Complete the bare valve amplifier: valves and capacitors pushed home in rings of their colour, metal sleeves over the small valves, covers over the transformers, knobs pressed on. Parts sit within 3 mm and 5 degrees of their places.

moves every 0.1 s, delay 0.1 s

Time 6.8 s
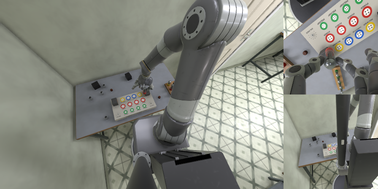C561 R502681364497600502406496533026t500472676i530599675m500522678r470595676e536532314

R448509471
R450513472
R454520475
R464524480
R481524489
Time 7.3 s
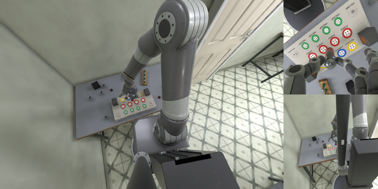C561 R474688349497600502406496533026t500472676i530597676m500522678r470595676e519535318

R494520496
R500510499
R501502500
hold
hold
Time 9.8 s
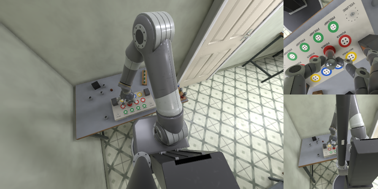C561 R468703346496600501405496532024t500475675i530595675m500522677r470595676e506544327

R500501500t500499500i500500499m500500501
R500498500t500498500i500500499m500502500
R500488500t500497500m500503500
R504477501t500497499i500501500m500503499
R520472508500501500500t500490500i500515493m500511500r500514492
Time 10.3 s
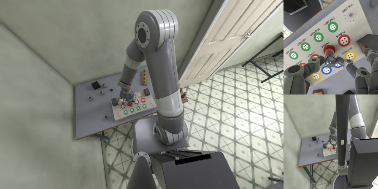C561 R468699346496600501405496532030t500471675i530595675m500525678r470595676e508542325

R538476516i500516491r500517491
R550486522499502500500t500494501i500520488r500520488
R556495524t500497501i500514491m500503500r500516489
R557501524500502500500i500510493r500512490
R557503524500503500500i500508494r500509493
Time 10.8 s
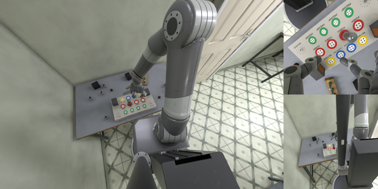C561 R489690355496600501406496534049t500463676i530616664m500535678r470615665e527536320

R557504524i500506495
R557504525500502499500
R557504525500502499500
R557503524501502499500e535508503
R557503524501502500500e535510502
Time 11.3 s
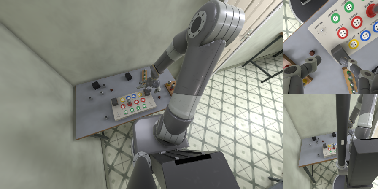C561 R524693369496600501408496538049t500462676i530624657m500535678r470624657e546538322

R557503524500503500500e532511502
R556503524
R556504524500502499500
R557504524501502499500
R556504524501503499500
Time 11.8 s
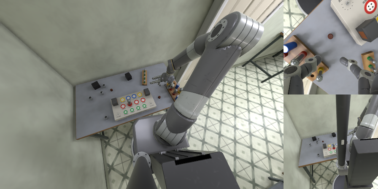C561 R553694381495600501409495541049t500462676i530624657m500535678r470624657e565545324

R554505524
R548506521500502500500
R534509514
R519511508
R506508503501500499500
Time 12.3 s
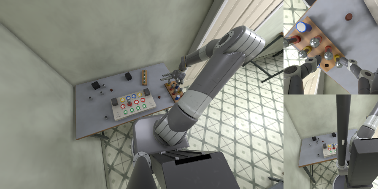C561 R580698393495600501411495544049t500462676i530624657m500535678r470624657e579555326

R501503501
hold
hold
R499508500t500504500m500496500
R499516499t500505500m500495500
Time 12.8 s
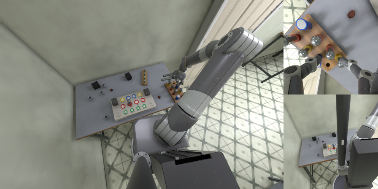C561 R582700393496600502411495544049t500462676i530624657m500535678r470624657e580556327

R500520499t500505500
R500520500t500505500m500495500
R500515500t500505500m500495500
R499509500t500505500m500495500
Rt500505500m500495500
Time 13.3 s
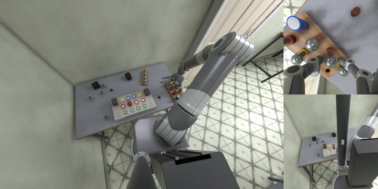C561 R581710393496600502411495544035t500469676i530624657m500528678r470624657e581562331

Rt500505500m500495500
Rt500505500m500495500
Rt500502499m500497499
Rt500504498i500496503m500493497r500498502
R500498500t500507498i500493506m500489496r500494505
R500489500t500507497i500493506m500488496r500492506
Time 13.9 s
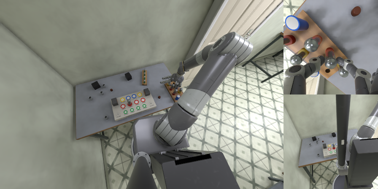C561 R581710393496600502411495544028t500473676i530622659m500524678r470624658e581562332

R498476499t500508498i500492506r500492506
R487465493i500492506r500492506
R473459487i500492506r500492505
R462462482i500492505r500492505
R454470479i500492505r500492505
